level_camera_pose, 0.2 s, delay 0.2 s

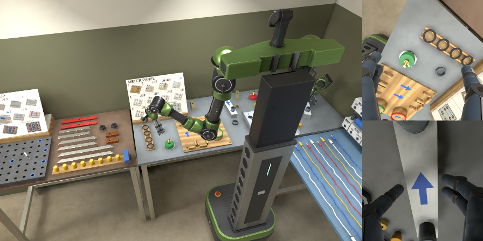R 961 1380 1673, 0 100 0, 97 0 -23, 63, tips 0 -40 145, 12 39 147, -12 40 147. L -199 1221 1264, 0 100 0, -67 0 74, 126, tips 0 75 145, 12 -74 147, -12 -74 147. Base. Camera 1423, -1 68 73, 100 2 0
R740845668500600500597500477063t500500500i500500500m500500500 L450805566500600500433500574126t500500500i500500500m500500500 B500500500

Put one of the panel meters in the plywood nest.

R740847668500600500597500477063i500501500
